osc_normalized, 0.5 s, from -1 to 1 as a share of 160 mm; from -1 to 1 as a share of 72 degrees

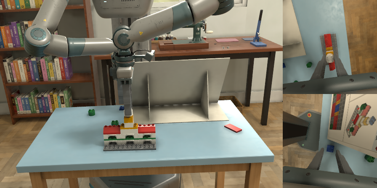R 246 8 51, 0 0 -100, 99 14 0, 46. L 563 113 142, 0 0 -100, 99 14 0, 30. Base. Camera 1476 335 557, -92 -17 -36, -17 98 -5

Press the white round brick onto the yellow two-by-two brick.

[-0.002, 0.000, 0.001, 0.000, 0.000, 0.000, 0.29, -0.001, -0.001, -0.072, 0.000, 0.000, 0.000, 1.00, 0.000, 0.000, 0.000]
